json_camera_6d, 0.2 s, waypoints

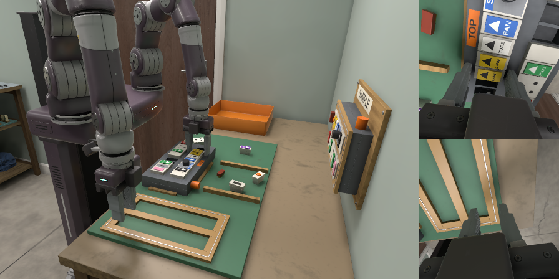R -195 160 616, -3 91 40, -33 37 -87, 33. L -41 36 948, -3 91 41, -95 -15 29, 55. Base. Camera 481, 3 -92 -40
{"right": {"position": [-0.195, 0.160, 0.616], "rotation": [0.945, 0.157, -0.288, -0.327, 0.374, -0.868], "gripper": 0.033}, "left": {"position": [-0.041, 0.036, 0.948], "rotation": [-0.323, 0.377, -0.868, -0.946, -0.154, 0.285], "gripper": 0.055}, "base": [0.000, 0.000, 0.000]}

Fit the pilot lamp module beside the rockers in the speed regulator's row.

{"right": {"position": [-0.195, 0.160, 0.616], "rotation": [0.942, 0.163, -0.293, -0.334, 0.372, -0.866], "gripper": 0.033}, "left": {"position": [-0.040, 0.030, 0.947], "rotation": [-0.322, 0.375, -0.870, -0.946, -0.156, 0.283], "gripper": 0.055}, "base": [0.001, 0.000, -0.001]}
